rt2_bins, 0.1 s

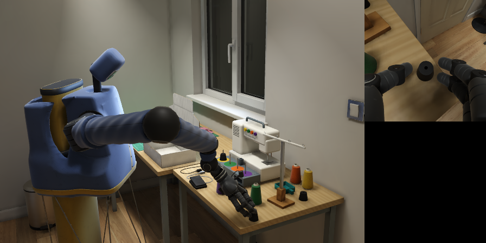R 792 -173 54, 68 -1 -74, -2 -100 0, 45, tips 0 -35 176, 15 32 178, -15 34 178. Camera 835 -1646 858, -21 94 -27, 98 21 -4

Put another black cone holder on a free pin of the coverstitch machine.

0 130 128 123 128 128 128 196 128 129 128 128 127 128 128 127 128
